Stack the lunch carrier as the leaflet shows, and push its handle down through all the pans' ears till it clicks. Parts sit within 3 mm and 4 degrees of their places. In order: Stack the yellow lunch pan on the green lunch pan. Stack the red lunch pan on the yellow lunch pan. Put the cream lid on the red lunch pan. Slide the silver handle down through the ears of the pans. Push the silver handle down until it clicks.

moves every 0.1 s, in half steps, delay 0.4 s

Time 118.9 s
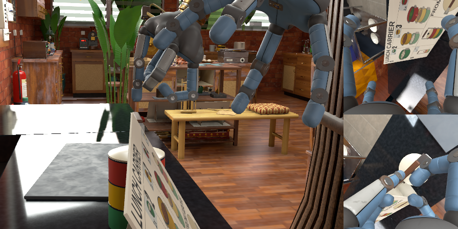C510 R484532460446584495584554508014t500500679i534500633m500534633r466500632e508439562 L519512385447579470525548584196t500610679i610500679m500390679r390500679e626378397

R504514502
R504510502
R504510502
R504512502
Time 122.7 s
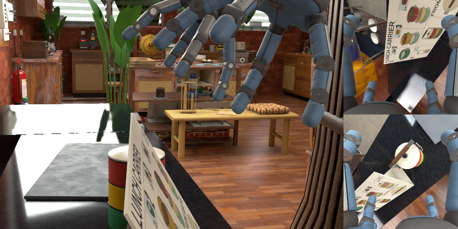C510 R502515462446584495584554508195t500391679i610500679m500609679r390500679e506431562 L519512385447579470525548584196t500610679i610500679m500390679r390500679e626378397

hold
hold
hold
hold
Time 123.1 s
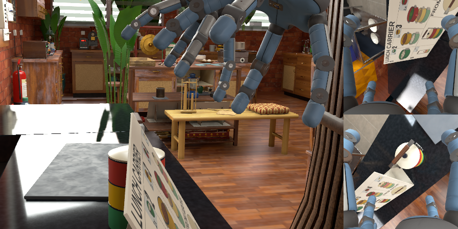C510 R502515462446584495584554508195t500390679i610500679m500610679r390500679e506431562 L519512385447579470525548584196t500610679i610500679m500390679r390500679e626378397

hold
hold
hold
hold
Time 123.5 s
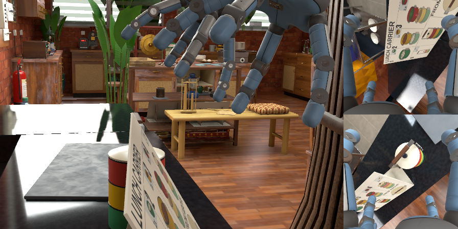C510 R502515462446584495584554508195t500390679i610500679m500610679r390500679e506431562 L519512385447579470525548584196t500610679i610500679m500390679r390500679e626378397

hold
hold
hold
hold
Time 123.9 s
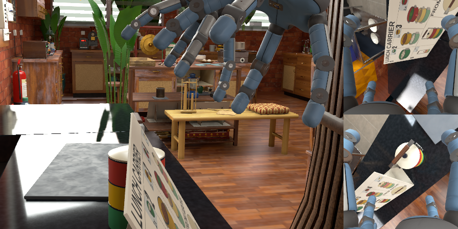C510 R502515462446584495584554508195t500390679i610500679m500610679r390500679e506431562 L519512385447579470525548584196t500610679i610500679m500390679r390500679e626378397

done
